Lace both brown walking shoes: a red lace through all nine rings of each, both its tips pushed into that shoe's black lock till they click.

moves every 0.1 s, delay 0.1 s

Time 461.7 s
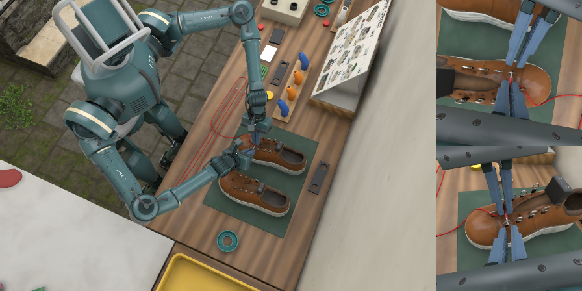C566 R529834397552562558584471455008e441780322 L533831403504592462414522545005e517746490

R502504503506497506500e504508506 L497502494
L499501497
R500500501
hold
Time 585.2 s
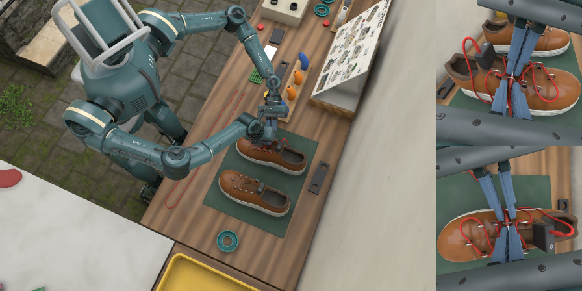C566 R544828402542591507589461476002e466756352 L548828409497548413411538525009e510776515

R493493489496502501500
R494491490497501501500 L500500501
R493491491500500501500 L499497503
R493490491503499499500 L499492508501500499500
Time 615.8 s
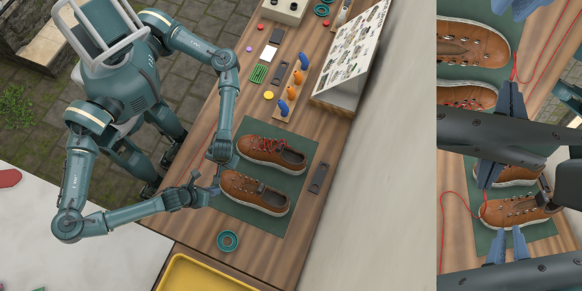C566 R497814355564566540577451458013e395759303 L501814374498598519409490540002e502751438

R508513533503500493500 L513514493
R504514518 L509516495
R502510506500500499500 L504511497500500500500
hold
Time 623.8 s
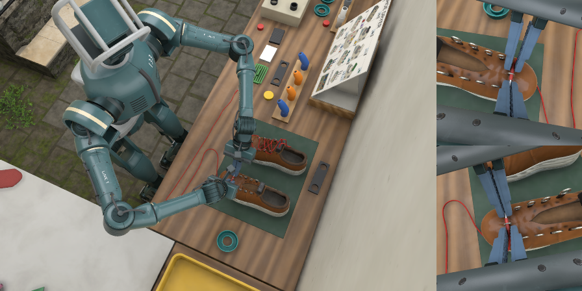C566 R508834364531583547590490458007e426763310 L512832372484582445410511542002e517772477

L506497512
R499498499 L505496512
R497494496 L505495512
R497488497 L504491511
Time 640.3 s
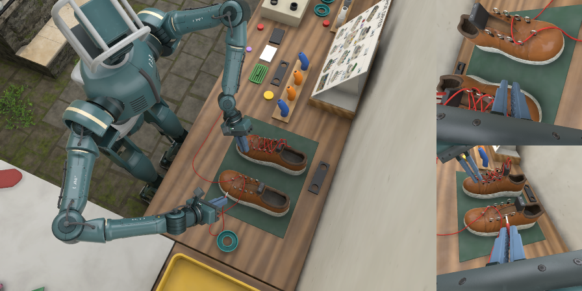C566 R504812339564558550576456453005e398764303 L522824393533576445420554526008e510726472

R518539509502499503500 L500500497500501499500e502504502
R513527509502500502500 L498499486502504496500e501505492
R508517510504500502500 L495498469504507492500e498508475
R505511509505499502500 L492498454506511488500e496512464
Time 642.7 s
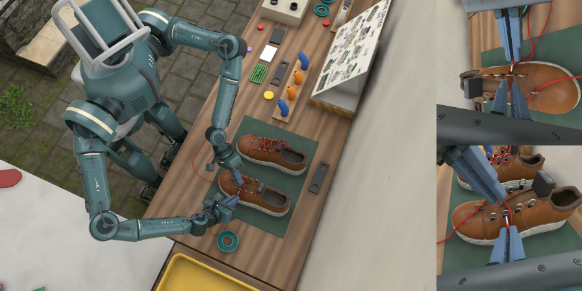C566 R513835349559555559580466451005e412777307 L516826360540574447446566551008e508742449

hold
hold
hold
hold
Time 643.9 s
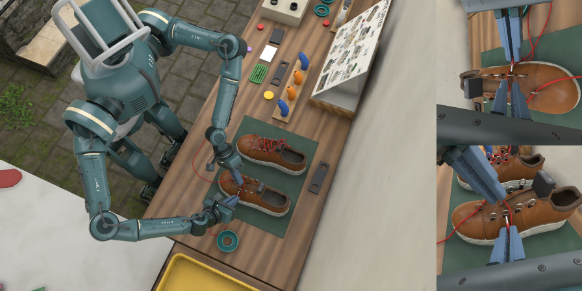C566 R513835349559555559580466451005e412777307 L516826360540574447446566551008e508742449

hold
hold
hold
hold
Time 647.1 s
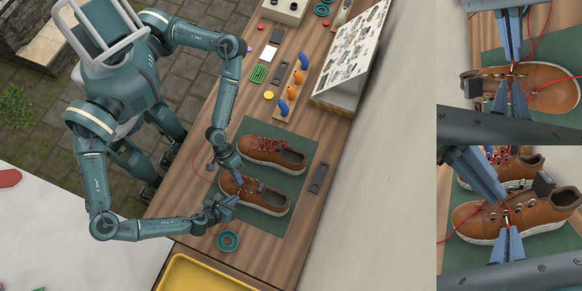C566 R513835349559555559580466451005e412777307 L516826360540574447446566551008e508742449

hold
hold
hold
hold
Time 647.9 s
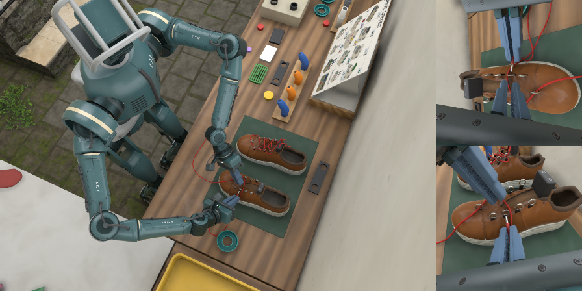C566 R513835349559555559580466451005e412777307 L516826360540574447446566551008e508742449

hold
hold
hold
hold
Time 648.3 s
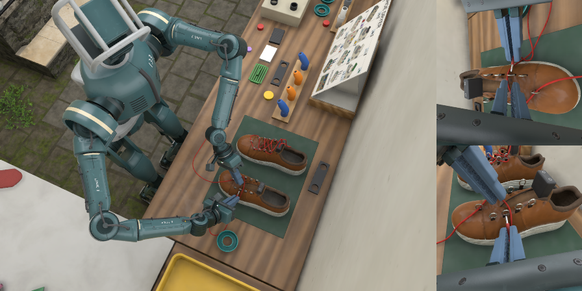C566 R513835349559555559580466451005e412777307 L516826360540574447446566551008e508742449

hold
hold
hold
hold
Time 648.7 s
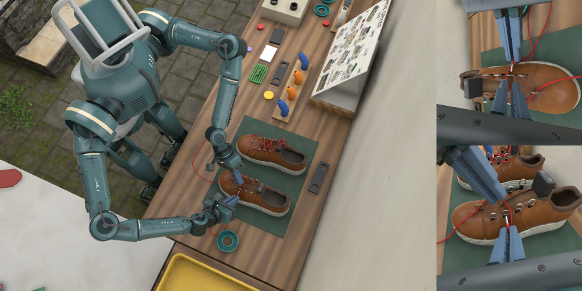C566 R513835349559555559580466451005e412777307 L516826360540574447446566551008e508742449

hold
hold
hold
hold
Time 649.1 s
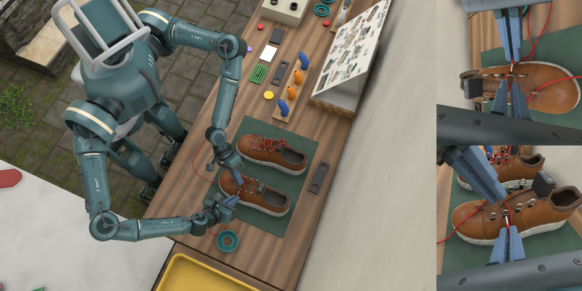C566 R513835349559555559580466451005e412777307 L516826360540574447446566551008e508742449

hold
hold
hold
hold
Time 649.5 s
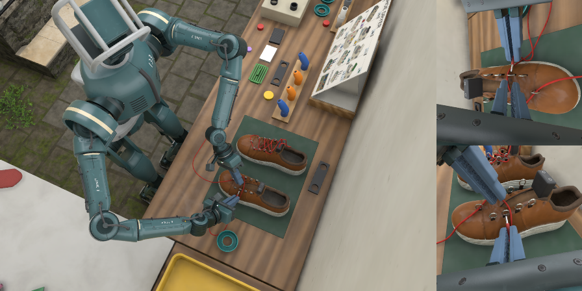C566 R513835349559555559580466451005e412777307 L516826360540574447446566551008e508742449

hold
hold
hold
hold
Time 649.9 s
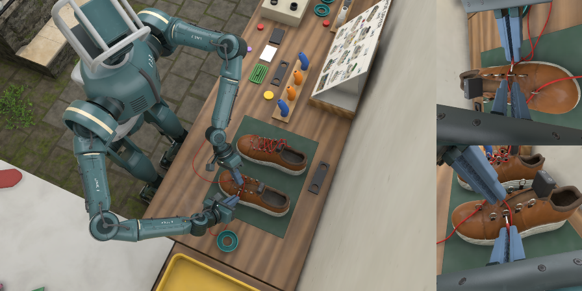C566 R513835349559555559580466451005e412777307 L516826360540574447446566551008e508742449

hold
hold
hold
hold
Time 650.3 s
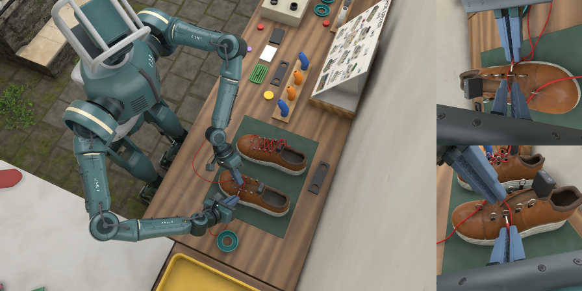C566 R513835349559555559580466451005e412777307 L516826360540574447446566551008e508742449

hold
hold
hold
hold
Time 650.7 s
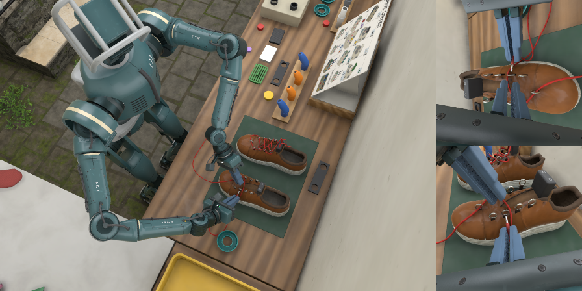C566 R513835349559555559580466451005e412777307 L516826360540574447446566551008e508742449

hold
hold
hold
hold
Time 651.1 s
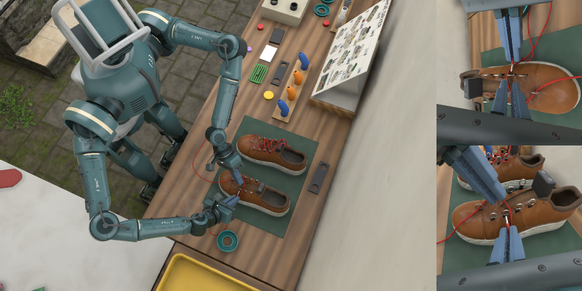C566 R513835349559555559580466451005e412777307 L516826360540574447446566551008e508742449

hold
hold
hold
hold
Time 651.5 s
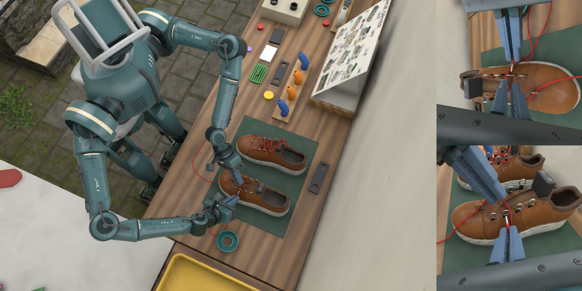C566 R513835349559555559580466451005e412777307 L516826360540574447446566551008e508742449

hold
hold
hold
hold
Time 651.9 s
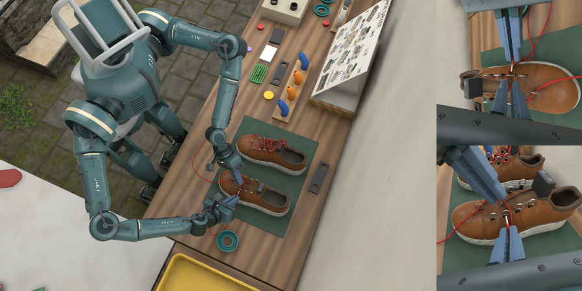C566 R513835349559555559580466451005e412777307 L516826360540574447446566551008e508742449

hold
hold
hold
hold
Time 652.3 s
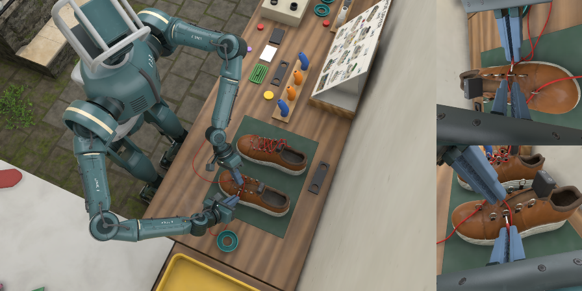C566 R513835349559555559580466451005e412777307 L516826360540574447446566551008e508742449

hold
hold
hold
hold
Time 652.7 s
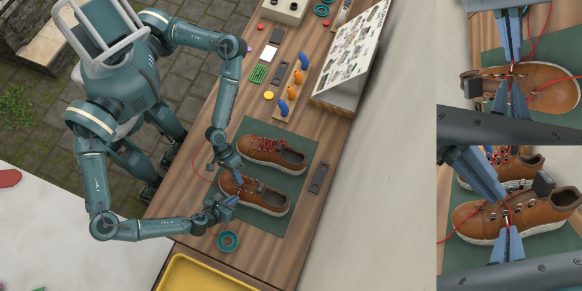C566 R513835349559555559580466451005e412777307 L516826360540574447446566551008e508742449

hold
hold
hold
hold
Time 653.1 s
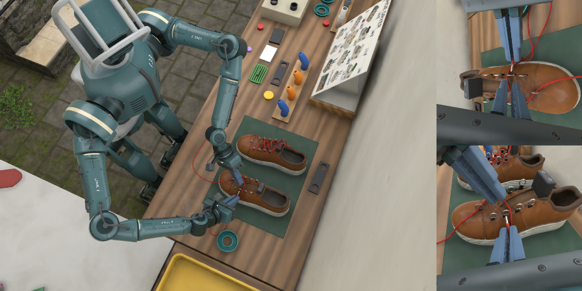C566 R513835349559555559580466451005e412777307 L516826360540574447446566551008e508742449

R501500501 L501502499502498507500
R502499503501499499500 L503503498504495514500
R503499504 L503502497504494516500
R503499505 L502503497504495515500
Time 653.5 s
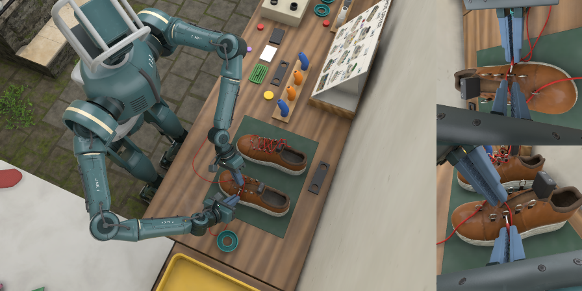C566 R514835350559554560581466451005e412777308 L517826360533581451435557551008e507741449

R503498505 L501504498504496513500
R503498506 L502505498505496511500
R503498508 L501506498505496510500
R503497508 L500506498504497508500
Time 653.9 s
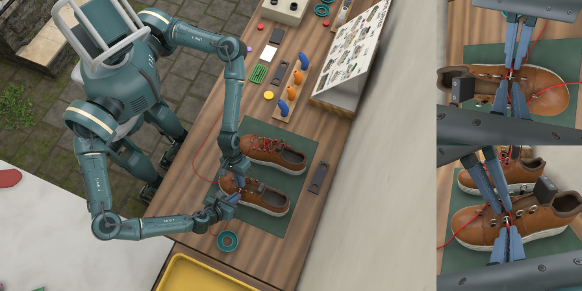C566 R515834353559554560581466451005e414777308 L518828358520589459423540549008e508746448

R502498505 L500504499502499505500
R501499501
hold
hold
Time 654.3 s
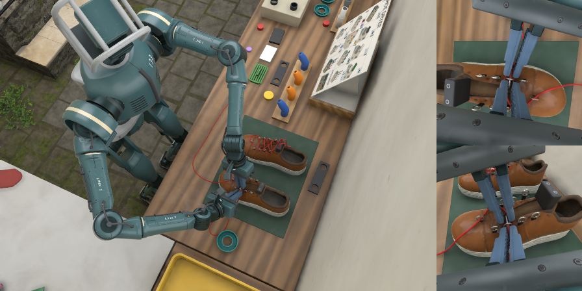C566 R516833354559554560581466451005e415777308 L518829358515591461420534549008e508749448

hold
L500500500500500500492
hold
hold
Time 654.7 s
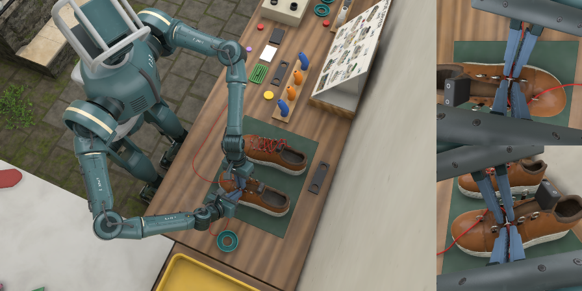C566 R516833354559554561581466451005e415777308 L518829358515591461420534549003e508748448

hold
hold
hold
R501500500500500500510
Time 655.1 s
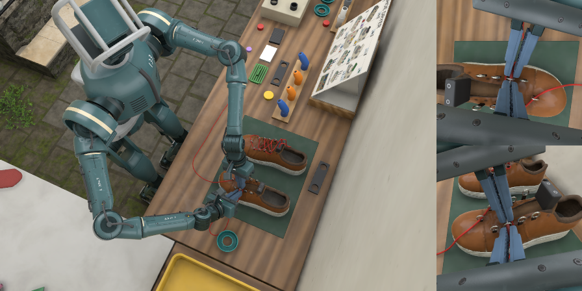C566 R516833354559554561581466452005e415777308 L518829358515591461420534549002e508748448

R501500500501500500505
R500500500
R500500500500500500500
L502499503501499499500
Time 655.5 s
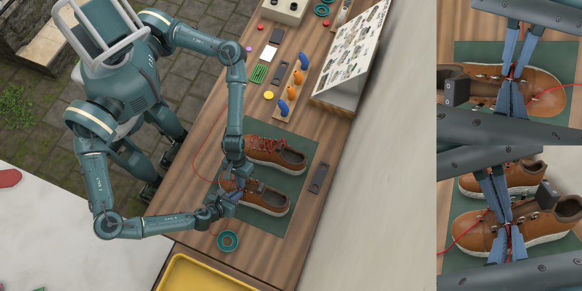C566 R516833354559553561581467451010e415777308 L518829358515591461420534549002e508748448

L504497507502499498500
L505495511503499498500
L505493512504498498500
L505491512504498498500
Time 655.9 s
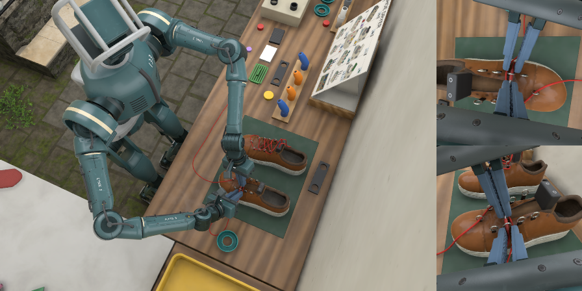C566 R516833354559553561581466451009e415777308 L519828361518592464420534549002e509745449

R499500500 L503491512503499498500
R497497498 L503490511500500500500
R493492495 L502490511497501502500
R493486497498501501503 L502491509496502503500
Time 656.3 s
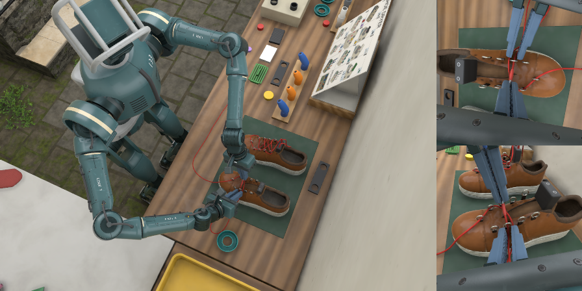C566 R515832354559553561581466451009e413776307 L521824366519592467420534549002e510741454

R496482506497501502500 L502494506496502503500
R502482516497501502500e508477498 L501497503497501502500
R509485526498501502500
R510490525
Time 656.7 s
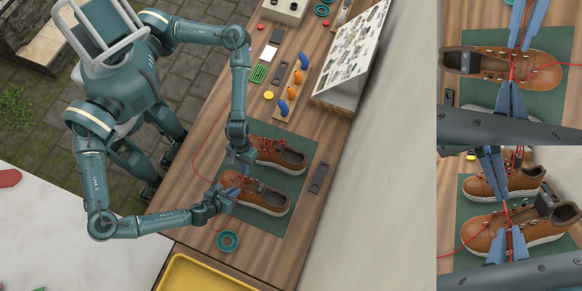C566 R515825357559557558581466451012e416767307 L521821369515591461420534549002e512741459

R505496513499500500500 L500500500
R501499502
hold
hold
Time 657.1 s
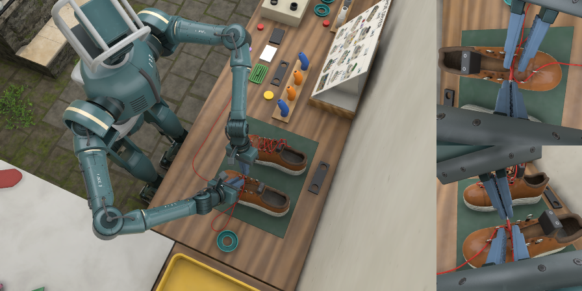C566 R517823362559558557581466452012e418765307 L521821369515591461420534549002e512741459

hold
hold
hold
hold
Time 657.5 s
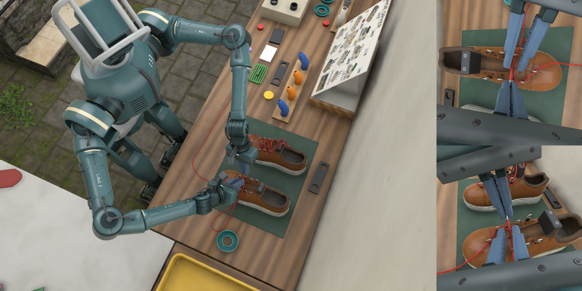C566 R517823362559558557581466452012e418766307 L521821369516591461420534549002e512741459

hold
hold
R503503503504498498500
R505505505508496495500
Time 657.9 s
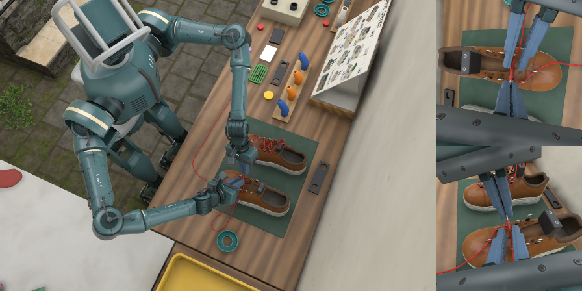C566 R517823363559557558581466452012e418768307 L521821369516591461420534549002e512741459

R505506506506497496500 L500500500
R505504505
R504502504
hold
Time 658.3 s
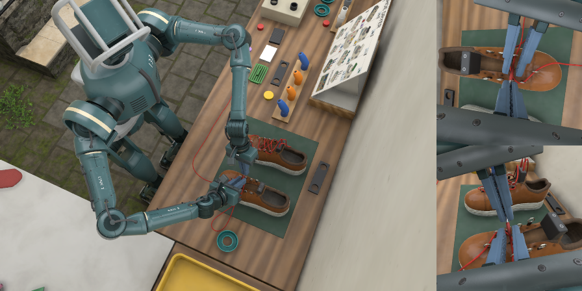C566 R519826365559550563581466452012e419774309 L521821369516591461420534549002e512741459

hold
R499500500500500500488
hold
hold
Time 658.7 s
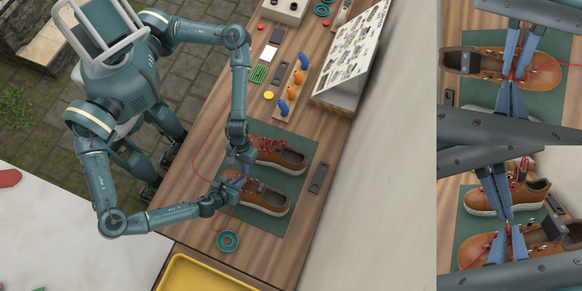C566 R519826365559550563581466452005e419774309 L521821369515591461420534549002e512741459

hold
hold
hold
L500500500500500500510
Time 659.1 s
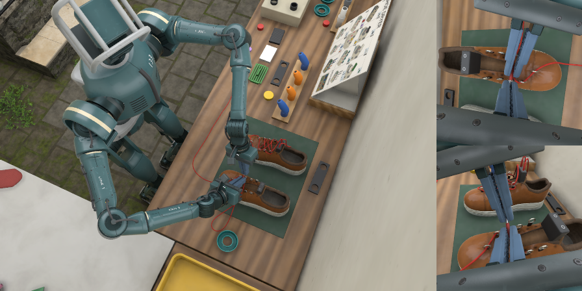C566 R519826365559550563581466452005e419774309 L521821369515591461420534549002e512741459

L500500500500500500507
hold
hold
L500496503
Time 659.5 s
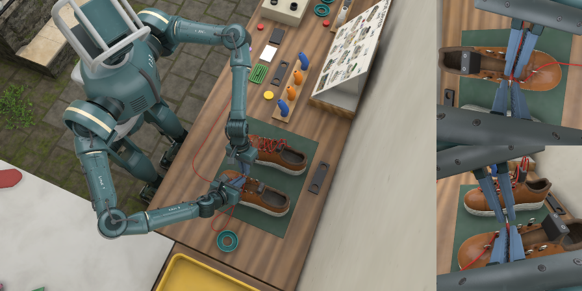C566 R519826365559550563581466452005e419774309 L521821369515591461420534549008e512741459

L500489508
L501488509499500500500e500488510
R501499500497501501500 L501493505497500499500e500491508
R501499499493501502500 L502500501493500498500
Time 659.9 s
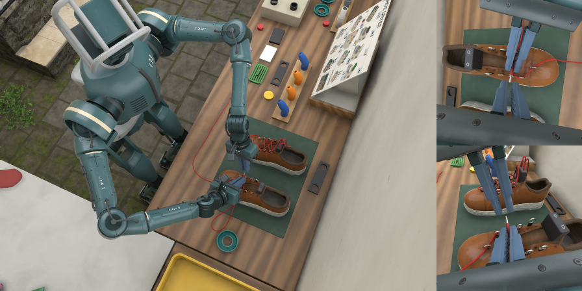C566 R519826365559551563581466452005e419773309 L521818371516590460420535548008e512737462

R502498498488501503500 L503502500487500497500
R502498497484502505500 L503503501482500496500
R503497496482502506500 L502503500480500496500
R502497495482502506500e525445514 L501504499480500497500
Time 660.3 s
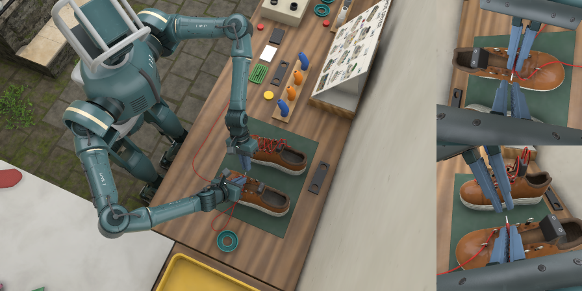C566 R520825364557565551582461457005e426757310 L523818372520579443422548540008e515739470

R502498495482502507500e525451518 L503504498480500497500
R503497495482502508500e521465518 L504504499479500496500
R503498495482501508500e518479516 L504504499479500496500e501572538
R503498494483501507500e514488513 L505504499481500496500e493572534
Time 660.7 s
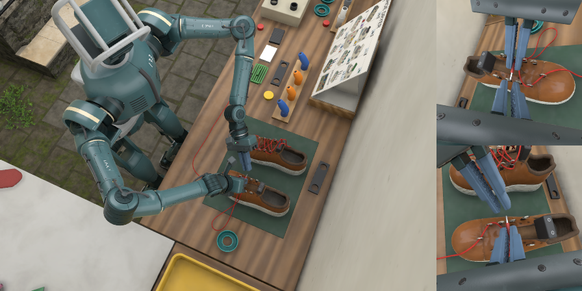C566 R521824361549583527586460468005e435741317 L524820371523555420425562521008e518764485

R503497495486501506500e512494510 L505503499484500496500e485571528
R502498497489501505500e511497509 L504503499486500497500e476573523
R502499497491500504500 L505505499488500497500e473563516
R503499496493500504500e508501506 L506507500491500498500e476546509
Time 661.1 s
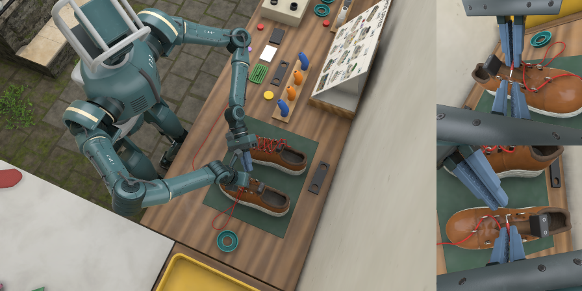C566 R522823360543590511588461474005e440739321 L526822371525536410427568507008e510792495

R503503496495500503500e506505503 L505509500495500498500e482530504
R503510496 L504512500498500499500e487520501
R502510497 L503510500e492512499
R501506499
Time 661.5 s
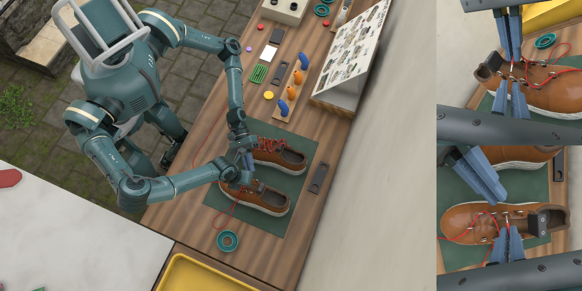C566 R523826358541591507589462476005e442741322 L528826371526531409428570504008e504802496

hold
hold
hold
hold
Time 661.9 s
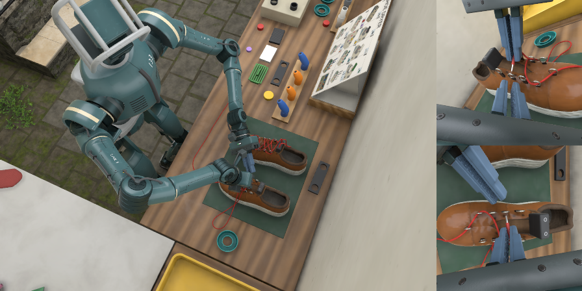C566 R523826358541591507589462476005e442742322 L528826371526531409429570503008e504802496

hold
L500500499
hold
hold
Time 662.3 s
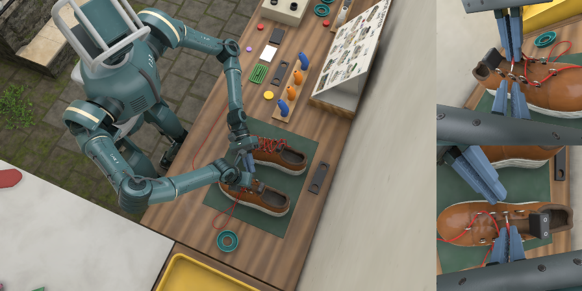C566 R523826358541591507589462476005e442742322 L528826371526531409428570503008e504802495

L500500500501500501500
R501501501502500499500 L500500498505502506500e512483496
R502503502503500499500 L500501497509505511500
R503505502503500499500 L501502496509506514500
